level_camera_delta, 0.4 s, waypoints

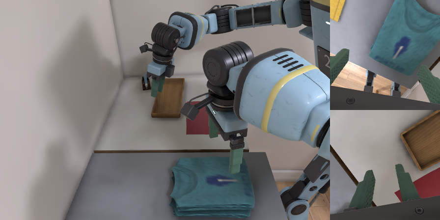R -67 496 866, -22 97 3, 43 7 90, 34. L 98 427 465, 0 100 0, -21 0 98, 110. Base. Camera 656, -4 56 83, 100 8 0

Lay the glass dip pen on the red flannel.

R476533633496545516498 L500500500 B500500500
